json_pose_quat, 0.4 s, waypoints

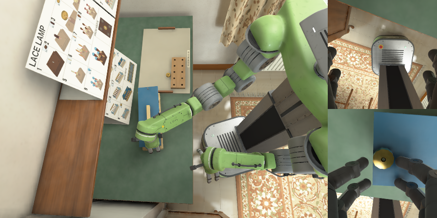R 590 -58 154, 0 0 -100, -12 -99 0, 38, tips 19 -27 147, 18 27 147, -18 26 147, -18 -26 147. L 374 120 177, 1 0 -100, 0 -100 0, 126, tips 18 74 147, 18 -74 147, -18 -74 147, -18 74 147. Base. Camera 514 168 1213, -2 -34 -94, -96 27 -8
{"right": {"position": [0.590, -0.058, 0.154], "rotation": [0.001, 0.998, -0.061, 0.000], "gripper": 0.038, "thumb": [0.019, -0.027, 0.147], "index": [0.018, 0.027, 0.147], "middle": [-0.018, 0.026, 0.147], "ring": [-0.018, -0.026, 0.147]}, "left": {"position": [0.374, 0.120, 0.177], "rotation": [0.002, 1.000, 0.000, 0.003], "gripper": 0.126, "thumb": [0.018, 0.074, 0.147], "index": [0.018, -0.074, 0.147], "middle": [-0.018, -0.074, 0.147], "ring": [-0.018, 0.074, 0.147]}, "base": [0.000, 0.000, 0.000]}

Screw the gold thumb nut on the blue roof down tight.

{"right": {"position": [0.591, -0.058, 0.168], "index": [0.018, 0.026, 0.146], "middle": [-0.018, 0.027, 0.147], "ring": [-0.018, -0.027, 0.147]}}
